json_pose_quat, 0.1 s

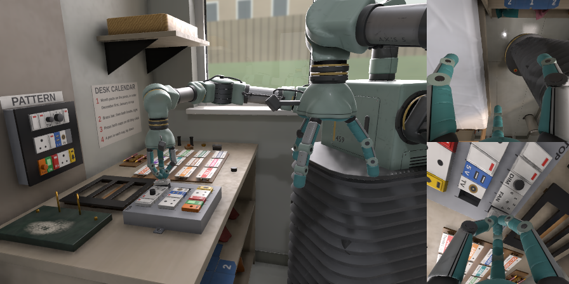R 618 -219 88, 0 0 -100, 86 -51 0, 0, tips 0 -8 147, 7 4 148, -7 4 148. L 360 221 228, 0 0 -100, 0 -100 0, 142, tips 0 82 147, 71 -41 147, -71 -41 147. Base. Camera 666 628 398, -24 -94 -24, -97 26 -3
{"right": {"position": [0.618, -0.219, 0.088], "rotation": [0.000, 0.868, 0.497, 0.000], "gripper": 0.000, "thumb": [0.000, -0.008, 0.147], "index": [0.007, 0.004, 0.148], "middle": [-0.007, 0.004, 0.148]}, "left": {"position": [0.360, 0.221, 0.228], "rotation": [0.000, -1.000, 0.000, 0.001], "gripper": 0.142, "thumb": [0.000, 0.082, 0.147], "index": [0.071, -0.041, 0.147], "middle": [-0.071, -0.041, 0.147]}, "base": [0.000, 0.000, 0.000]}

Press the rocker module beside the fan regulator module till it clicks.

{"right": {"position": [0.618, -0.220, 0.086], "thumb": [0.000, -0.004, 0.146], "index": [0.001, 0.000, 0.144], "middle": [0.000, 0.000, 0.144]}}
